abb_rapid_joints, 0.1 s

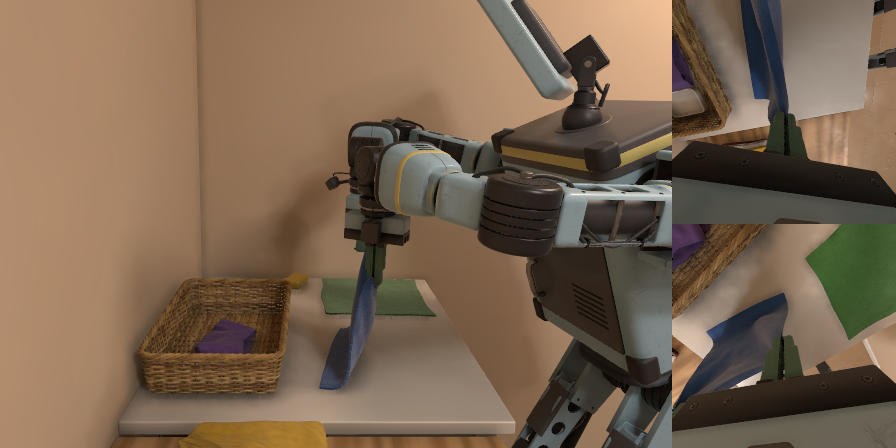R joints 126 51 -101 116 -82 87 98, 438 -232 1017, 0 0 -100, -57 -82 0, 4. L joints 113 10 -85 87 -89 95 -49, 478 -12 1017, 0 0 -100, -81 59 0, 3. Torso joints 449. Base. Camera 790 909 1337, -24 -94 -22, -97 24 3
T_ROB_R: MoveAbsJ [125.8,51.2,-100.6,115.9,-81.9,87.0,98.1], vmax, fine, tool0;
T_ROB_R: g_MoveTo 3.9;
T_ROB_L: MoveAbsJ [112.9,10.1,-85.3,87.3,-88.6,94.8,-48.7], vmax, fine, tool0;
T_ROB_L: g_MoveTo 3.2;
Set_torso [449.4];
Set_base [0.0,0.0,0.0];

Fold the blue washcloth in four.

T_ROB_R: MoveAbsJ [123.1,53.3,-103.5,124.2,-86.5,83.0,104.4], vmax, fine, tool0;
T_ROB_R: g_MoveTo 0.0;
T_ROB_L: MoveAbsJ [109.4,13.3,-87.6,97.2,-91.3,92.1,-42.1], vmax, fine, tool0;
T_ROB_L: g_MoveTo 0.0;
Set_base [0.0,-0.1,0.0];
